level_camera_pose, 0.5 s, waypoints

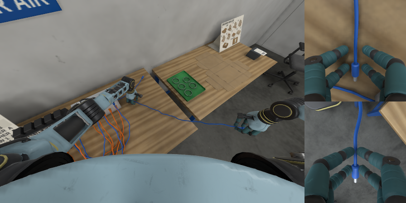R 459 524 151, 0 100 0, 23 0 97, 2, tips 19 -8 130, 19 10 130, -19 12 131, -19 -12 131. L -154 712 425, 0 100 0, -40 0 -92, 22, tips 19 19 131, 19 -19 131, -19 -18 131, -19 19 131. Base. Head 0 60. Camera 1576, 0 86 51, 100 0 0
R615631288500600500523500597002t500500500i500500500m500500500r500500500 L462678356500600500460500408022t500500500i500500500m500500500r500500500 B500500500 E500500

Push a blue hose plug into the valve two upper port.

R615631288501600500523500597000t500514493i500479489m500476488r500524488 L461678356500600500460500408013t500495500i500504500m500504500r500496500
